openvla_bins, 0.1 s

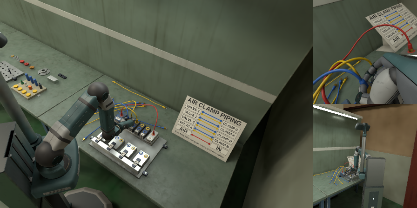R -196 97 1393, -8 -36 93, 100 1 9, 2, tips 17 33 107, 19 55 109, 7 45 62. Base. Camera 1156, 9 -71 -70

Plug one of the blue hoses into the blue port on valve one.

128 130 129 129 129 129 0 128 128 128 128 128 128 128 128 128 128 128 128
